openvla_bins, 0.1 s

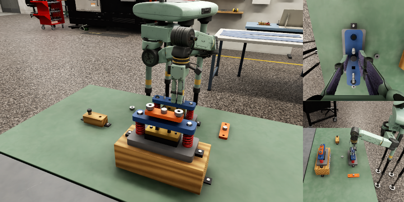R 110 -15 897, -1 89 46, -39 42 -82, 28. Base. Camera 505, 1 -89 -46

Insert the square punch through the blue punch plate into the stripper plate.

128 126 127 128 128 128 59 128 128 128
